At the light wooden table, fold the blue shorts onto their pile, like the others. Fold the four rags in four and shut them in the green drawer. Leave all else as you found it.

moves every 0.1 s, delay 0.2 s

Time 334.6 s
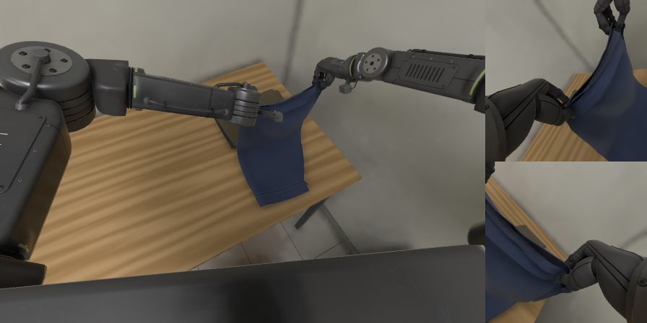C560 R559619388486597520444476579000t513530604i519542606m502543608r489539602l477540592e605553298 L507619362502598521492521403000t515465604i518450605m503456607r489461602l477459592e436553309 E495560

hold
hold
hold
L499500499
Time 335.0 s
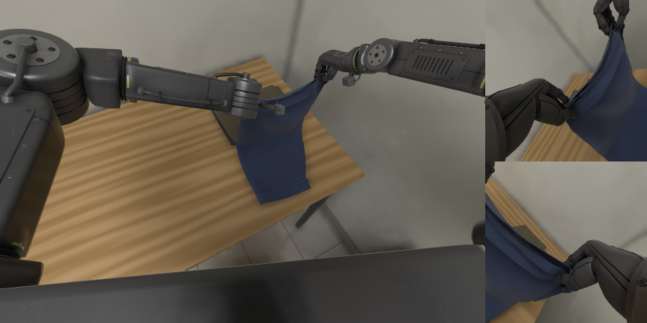C560 R559615388486597520444476579000t513530604i519542606m502543608r489539602l477540592e606550298 L507615361502598521492521402000t515465604i518450605m503456607r489461602l477459592e435550309 E495560

R499499497 L499500498
R501499495500501500500 L500500496500501500500 B502499502
R503499490 L502499492 B505498505
R506499486500502500500 L504499489500502500500 B509497508
R507499483500502500500 L506500487500502500500 B511496509
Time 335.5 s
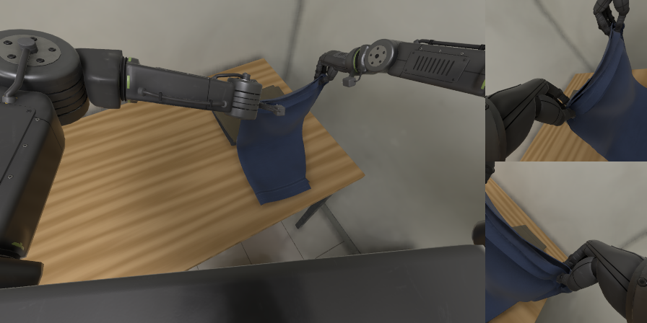C560 R560615387486597520445476580000t513530604i519542606m502543608r489539602l477540592e607550298 L508615361502598521491521403000t515465604i518450605m503456607r489461602l477459592e435551310 E495560

R508499481500503500500 L507500485500503500500 B513495511
R508499478 L507500483 B513495511
R508498477500502500500 L507499482500502500500 B512495511
R507498479500502500500e506484491 L505499484500502500500 B511496510
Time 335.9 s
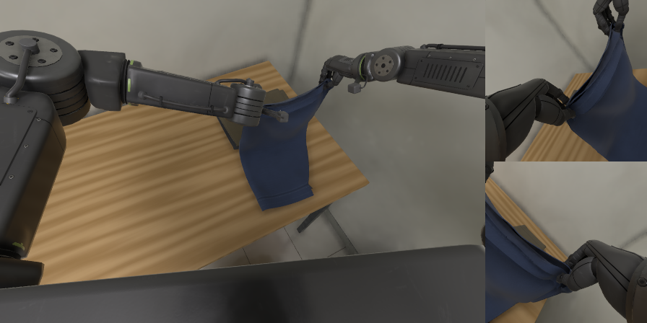C560 R563615381487597521447475581000t513530604i519542606m502543608r489539602l477540592e610546293 L510615356503598521488521403000t515465604i518450605m503456607r489461602l477459592e436551309 E495560

R505498482e503484494 L504498486 B509497508
R502498487e500491499 L502499491 B506498505
R499499492e500495499 L500499495500501500500
Re500500500 L500499496
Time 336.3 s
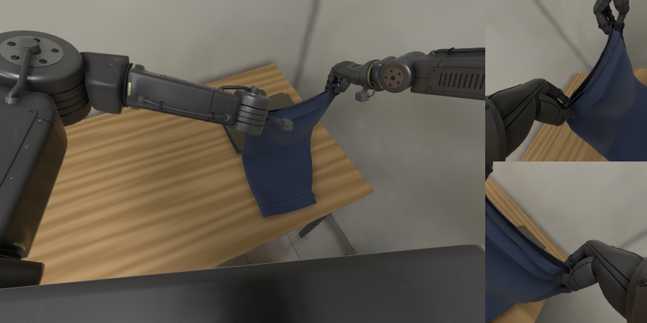C560 R565615375487597521448475582000t513530604i519542606m502543608r489539602l477540592e612540290 L512615351503598520487521403000t515465604i518450605m503456607r489461602l477459592e436551309 E495560

hold
hold
R498499498
hold
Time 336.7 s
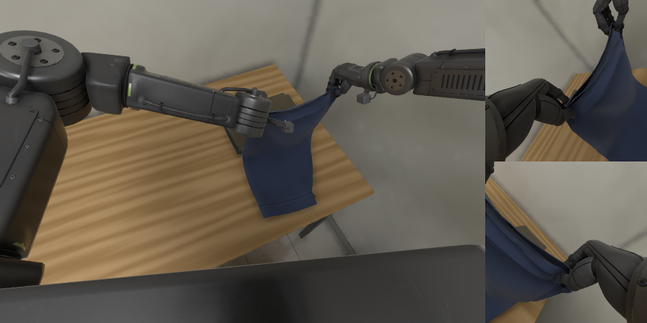C560 R565615375487597521448475582000t513530604i519542606m502543608r489539602l477540592e612540290 L512615351503598520486521403000t515465604i518450605m503456607r489461602l477459592e436551310 E495560

hold
hold
R498498497500501500500
hold
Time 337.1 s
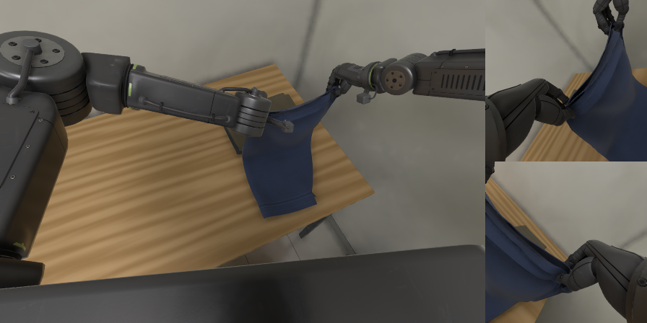C560 R565615375487597521448475582000t513530604i519542606m502543608r489539602l477540592e612540290 L512615351503598520486520403000t515465604i518450605m503456607r489461602l477459592e436551309 E495560

hold
hold
hold
hold
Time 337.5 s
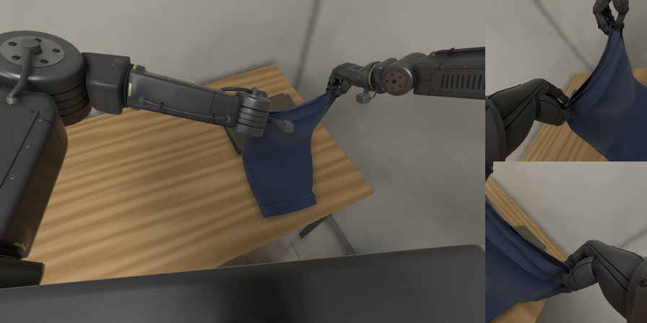C560 R565615375487597521449475583000t513530604i519542606m502543608r489539602l477540592e612539290 L512615351503598520486521403000t515465604i518450605m503456607r489461602l477459592e436551309 E495560

L499498498
R498498498e501505499 Le500502500
Re502507498 Le499504501
Re503510496 Le499505500
Re503511495 Le499506500
R498498497e503514495 Le498507500
